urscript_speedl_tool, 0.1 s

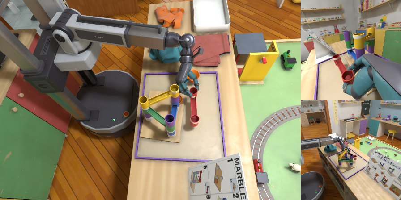R 89 802 482, 45 68 -57, -79 0 -62, 31, tips 15 22 122, 24 69 123, 6 69 123, -8 28 66, -17 31 57. Base. Camera 1662, -12 87 49, 99 14 0

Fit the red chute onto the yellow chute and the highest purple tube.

speedl(in_tool([0.000, 0.000, 0.000, 0.00, 0.00, 0.00]), a=5)
rq_move(210)
set_thumb([0.000, 0.000, 0.000])
set_index([0.000, 0.000, 0.000])
set_middle([0.000, 0.000, 0.000])
set_ring([0.000, 0.000, 0.000])
set_little([0.000, 0.000, 0.000])
set_base([0.000, 0.000, 0.00])
